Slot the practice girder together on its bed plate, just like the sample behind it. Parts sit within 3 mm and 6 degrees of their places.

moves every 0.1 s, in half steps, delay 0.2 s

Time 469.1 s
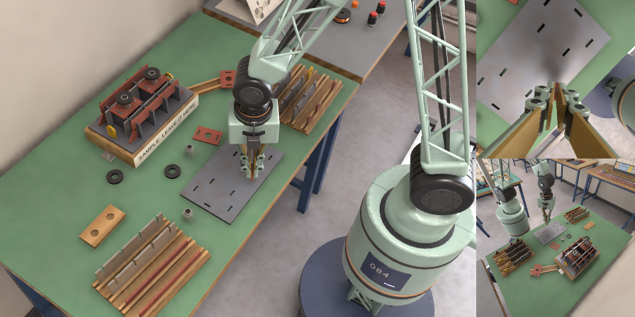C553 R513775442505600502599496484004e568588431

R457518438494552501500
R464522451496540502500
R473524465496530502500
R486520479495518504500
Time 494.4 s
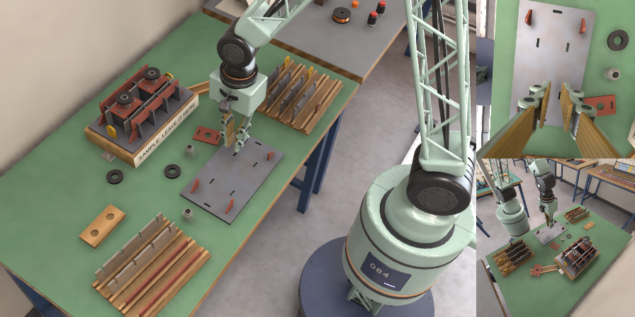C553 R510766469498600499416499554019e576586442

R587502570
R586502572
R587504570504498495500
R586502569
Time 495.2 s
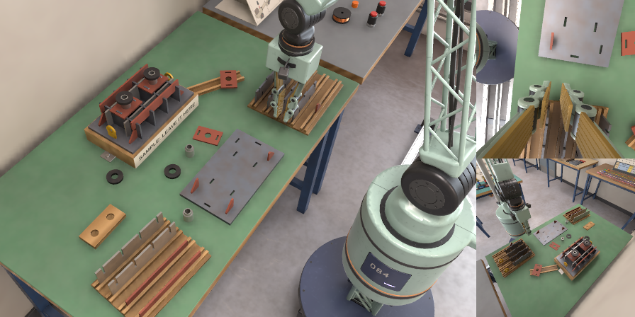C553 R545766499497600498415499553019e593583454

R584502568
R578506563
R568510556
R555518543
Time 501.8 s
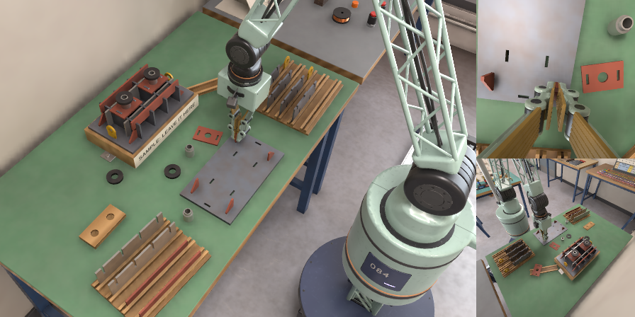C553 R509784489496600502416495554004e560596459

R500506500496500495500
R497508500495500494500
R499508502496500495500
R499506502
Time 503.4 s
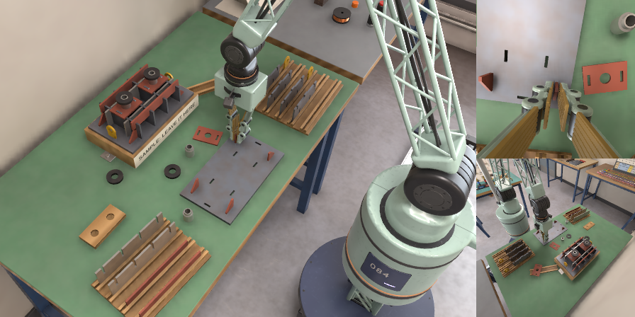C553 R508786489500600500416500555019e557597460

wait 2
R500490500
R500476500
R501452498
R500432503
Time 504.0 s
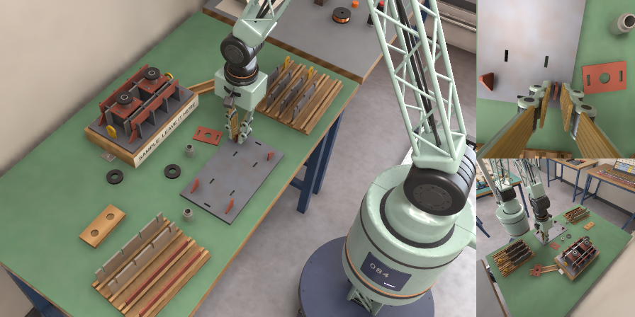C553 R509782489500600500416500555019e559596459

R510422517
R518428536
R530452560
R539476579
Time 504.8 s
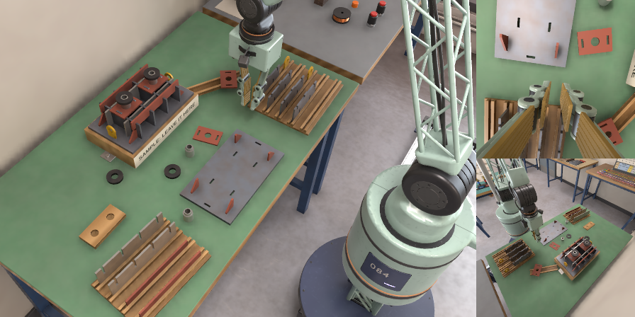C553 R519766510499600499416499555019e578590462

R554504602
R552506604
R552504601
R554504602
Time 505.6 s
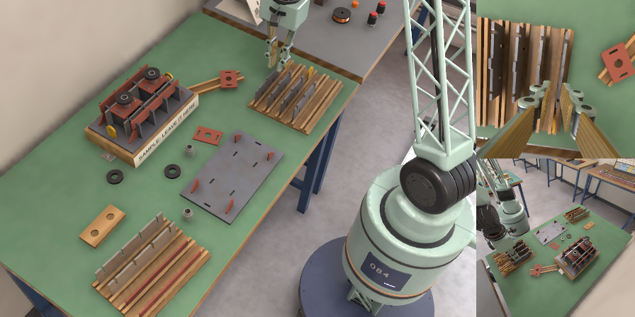C553 R541767553499600498415500553019e585596486

R534514568
R526520549504500498500
R518518533
R510514520
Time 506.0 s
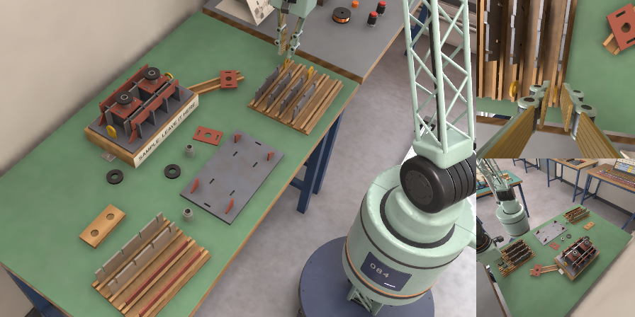C553 R549770568499600498415500553019e587600495

R504508511
R502502504
hold
hold
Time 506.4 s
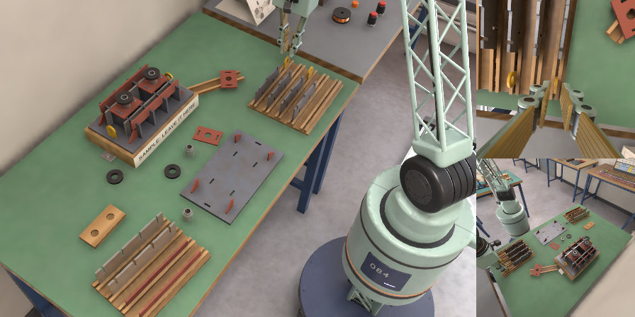C553 R550771570500600499415500553019e587601497

hold
R500508500
R500518500
R500534500
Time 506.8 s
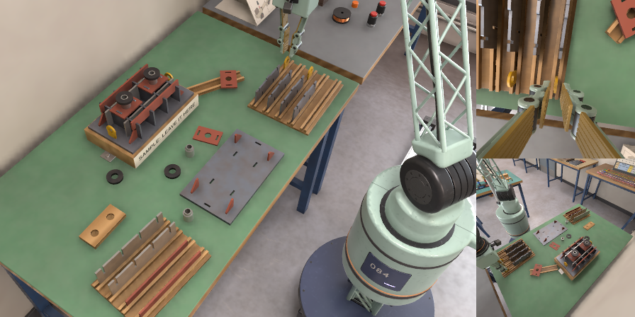C553 R550771570500600500415500553019e587601497

R498544499
R498546499
R500540500
R500526500
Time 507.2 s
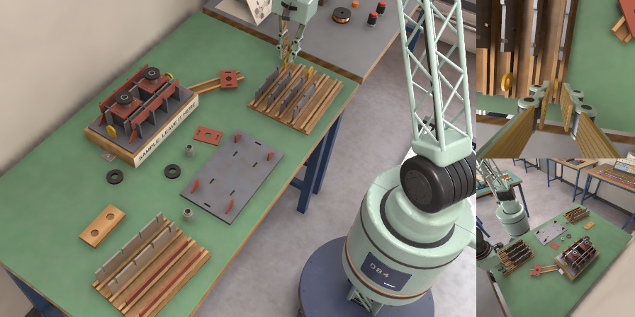C553 R549781570500600500415501553019e584605502

R500516500
hold
hold
hold
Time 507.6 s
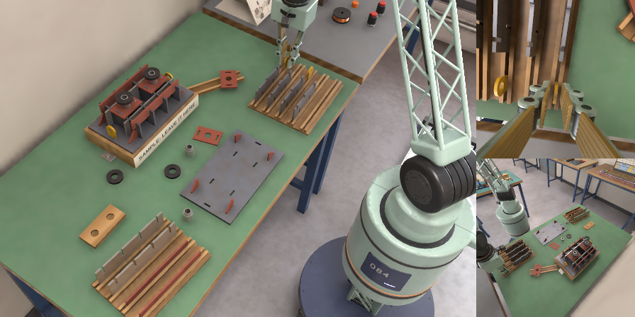C553 R549784570500600500415500553019e583607504

hold
hold
hold
R500500500500500500481
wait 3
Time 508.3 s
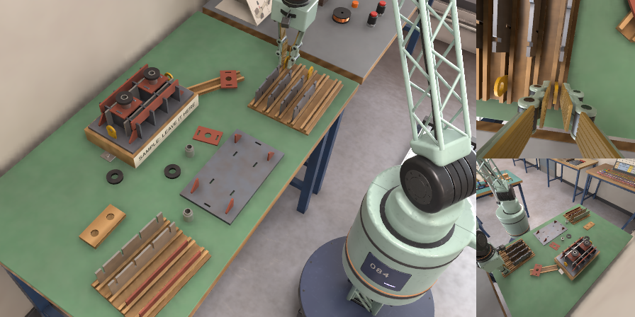C553 R549784570500600500415500553005e583607504

hold
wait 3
R500490500
R500474500
R500448500
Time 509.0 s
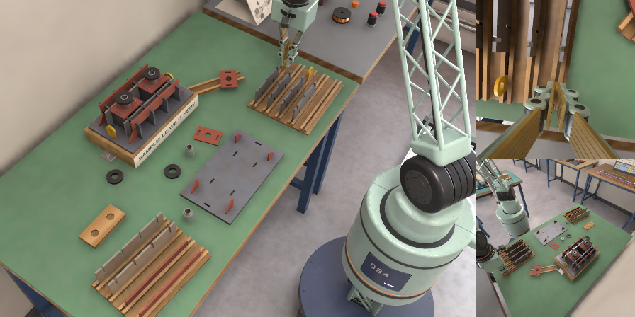C553 R549783570500600500415500553005e584606504

R500430497500502500500
R494422481500510500500
R488430459498522499500
R479452432498536499500
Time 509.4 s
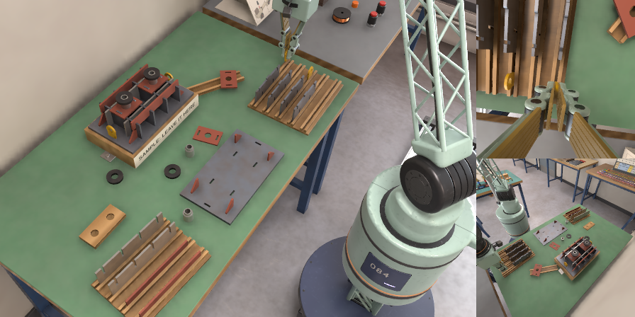C553 R549768567499600501418499557005e588600495

R471476411499548502500
R468494396499554502500
R468500392499558502500
R467502391497560500500
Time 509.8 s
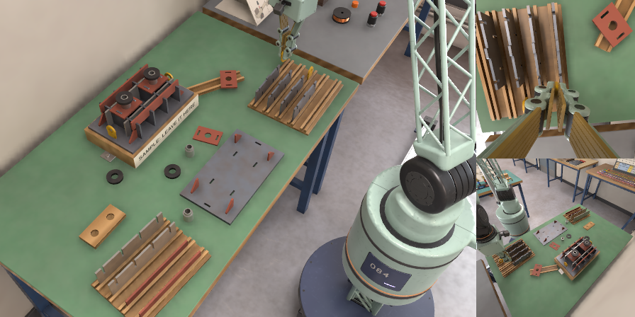C553 R543763548500600503443497582005e588593481

R468502389496560502500
R467502391496558502500
R468502392498556503500
R468504396496556502500
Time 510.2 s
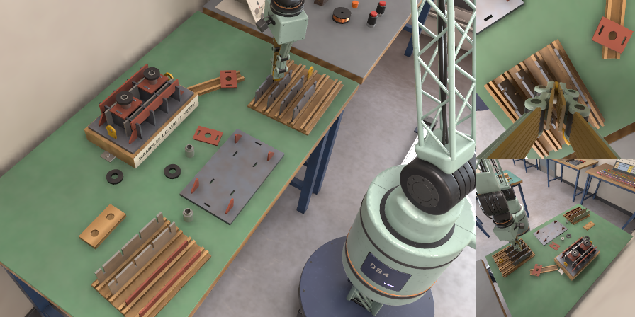C553 R537763528500600504478496597005e586589467

R469504397496554502500
R470522403496552502500
R472544407496550502500
R473558415496546502500
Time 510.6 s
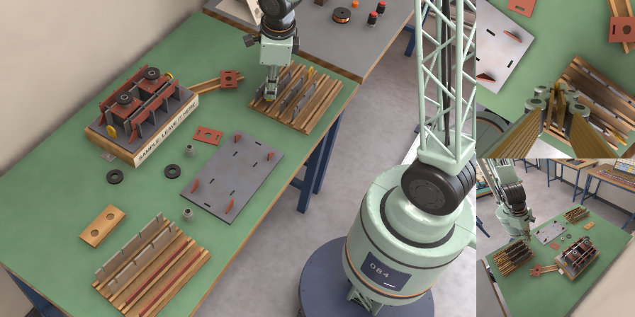C553 R530765507501600506518494598005e583586457

R477556423496542502500
R482548437496534502500
R485540449496526502500
R491528466496518502500
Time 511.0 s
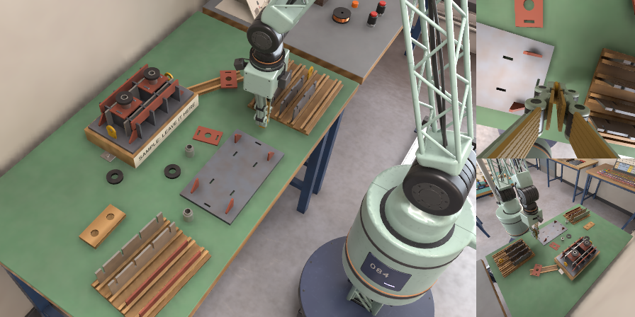C553 R525777490503600505549494587005e572590455

R494518478496510502500
R498510489496506502500
R500504497499502502500
hold
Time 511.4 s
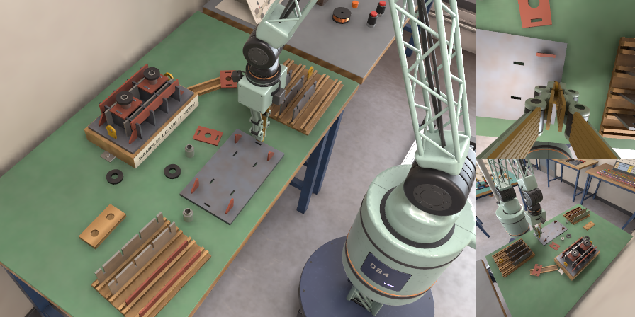C553 R524781486503600504555496583005e568591455

hold
hold
R500506500
R500512500
R500514500
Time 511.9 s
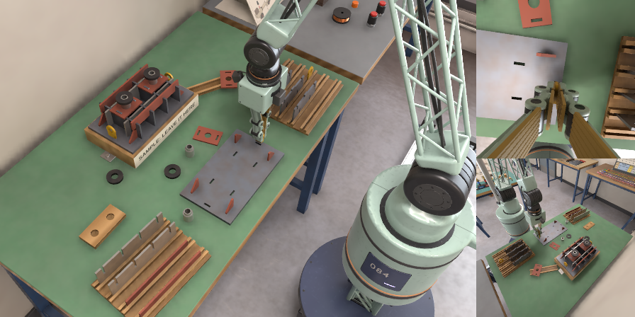C553 R524781486502600504555496584005e568591455

R500510500
R498504499
R497502498
R497504498
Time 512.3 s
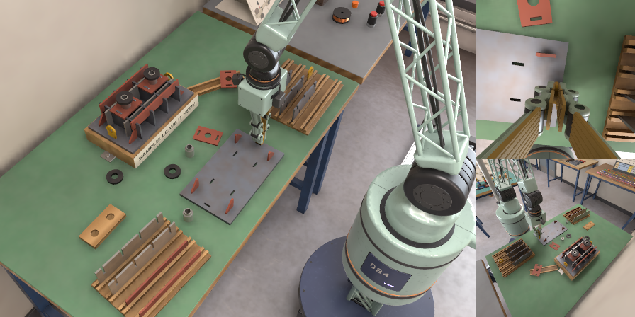C553 R524783486502600504555496584005e566592456

R497504498
R500506500496500502500
R502506501495500504500
R502508504495500504500
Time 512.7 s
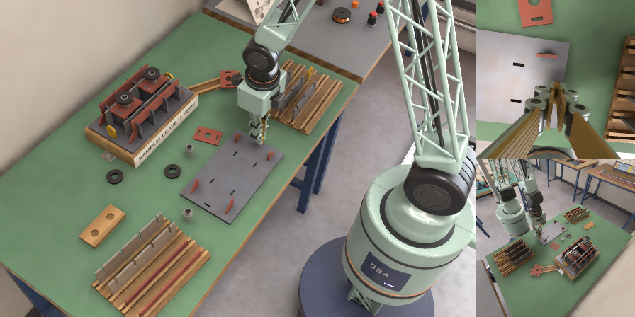C553 R524784486503600504555495583005e565593457

R502508504496500502500
hold
R500502500499500502500
hold
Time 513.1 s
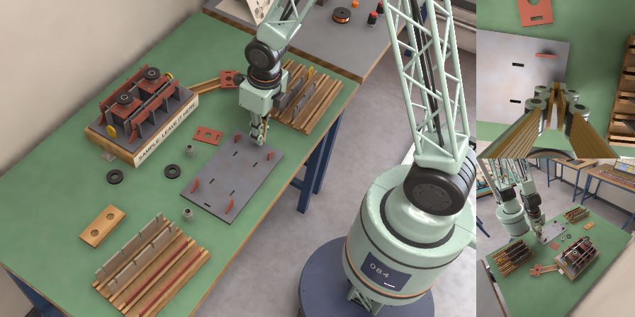C553 R524785486500600500555500584005e566593460

R500502500
R500502500500500500513
R500502500500500500500
hold
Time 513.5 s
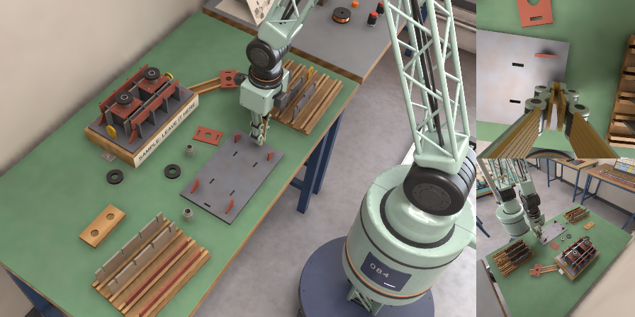C553 R524785486500600500555500584005e566593459

hold
hold
hold
R500490500
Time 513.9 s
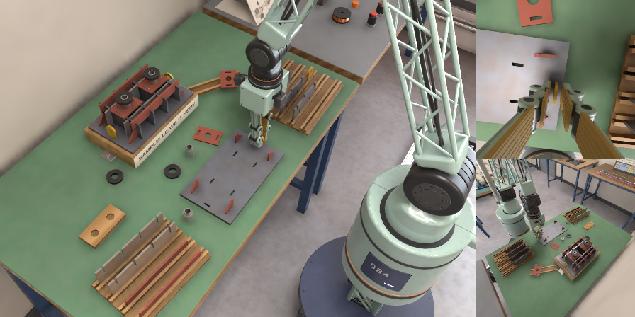C553 R524785486500600500555500584019e566593459

R500476500
R501454498
R502436501500502500500
R507422510498506499500
R515424524498514499500
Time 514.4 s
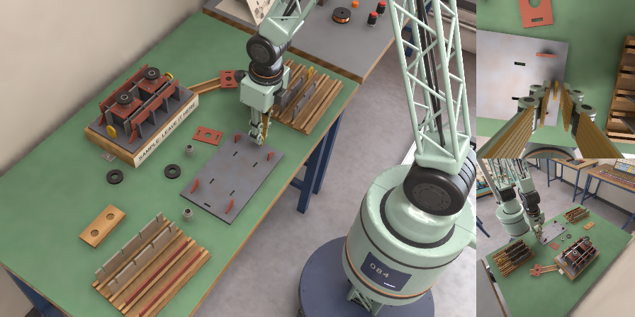C553 R524776486499600501555500583019e573589454

R527442545498528499500
R539466564498540499500
R549490581500548497500
R556502589501554498500
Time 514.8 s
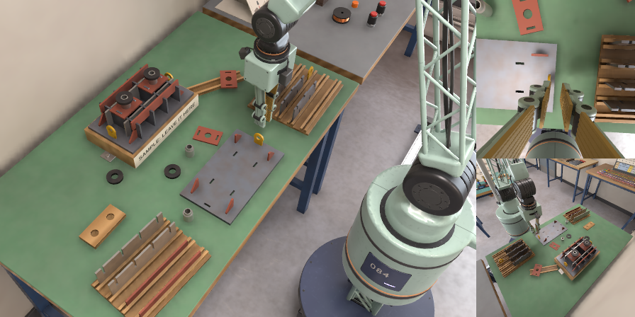C553 R528764493499600500567501575019e586585452

R559508594502558497500
R559508594502560497500
R558508596504558495500
R559508594504558495500
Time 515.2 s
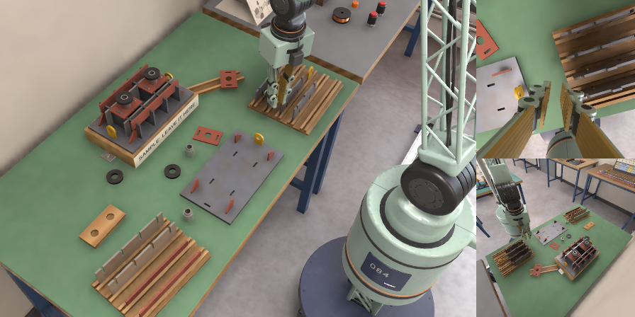C553 R541765514498600498592502538019e590586462

R559508594504558495500
R559508594505558496500
R559508594505558496500
R558508593504556495500
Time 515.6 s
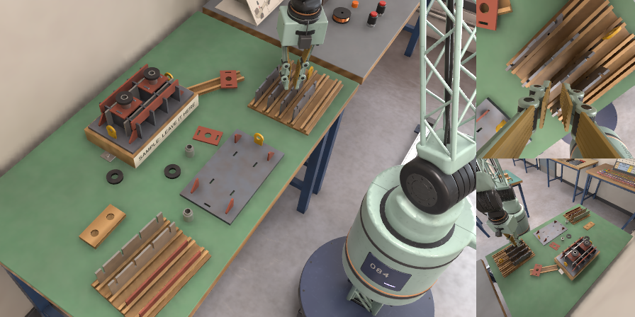C553 R552766531498600498600502503019e594589473

R554510585504552495500
R548510576504546495500
R537516560505536496500
R528522546505526496500
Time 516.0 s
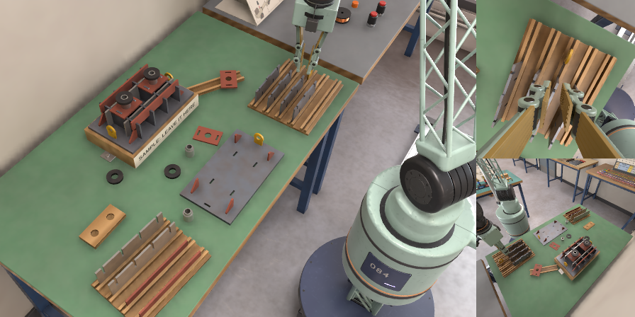C553 R563767549498600498593501464019e597592484

R518518529505518496500
R511512518502512497500
R505506506
hold
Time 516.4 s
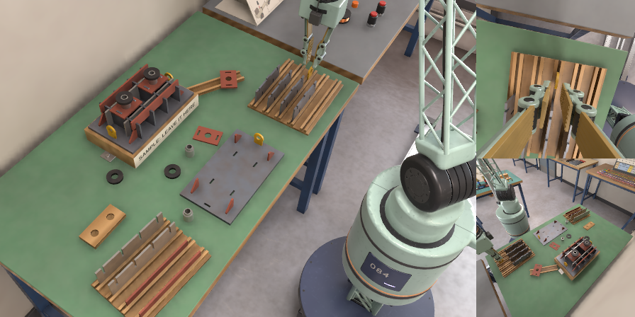C553 R568770557499600499586500448019e598595490

hold
hold
R502508501
R502518501
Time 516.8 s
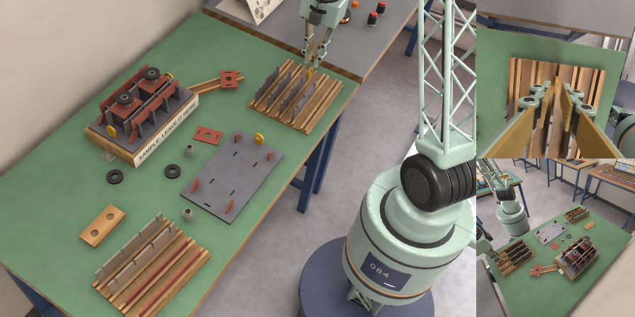C553 R568771558500600500585500447019e598595490

R500534500
R500546500
R500546500
R500538500
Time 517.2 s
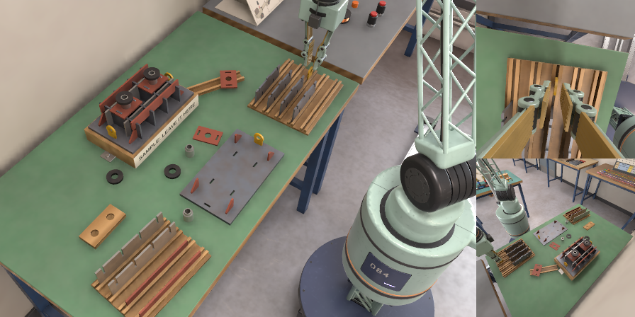C553 R569777558500600499585500447019e596597494

R501524498
R500516500
hold
hold
